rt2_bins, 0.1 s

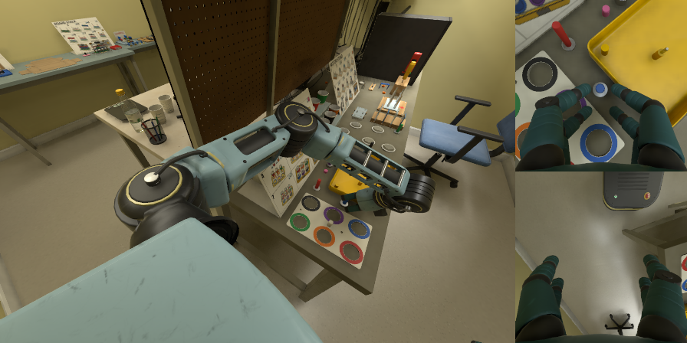R 379 -238 142, 0 0 -100, 0 100 0, 112, tips 19 -66 131, 19 66 131, -19 66 131, -19 -66 131. L 548 148 48, 18 43 -88, 93 -38 0, 26, tips 19 21 131, 19 -21 131, -19 -21 131, -19 20 130. Base. Head 55 48. Camera 99 64 566, 38 55 -74, 82 -57 0

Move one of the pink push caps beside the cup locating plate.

0 128 128 128 128 128 128 0 128 128 128 128 128 128 128 128 128 128 128 128 128 131 135 127 128 130 196 128 128 128 128 128 128 128 128 128 128 128 128 128 128 128 128 128
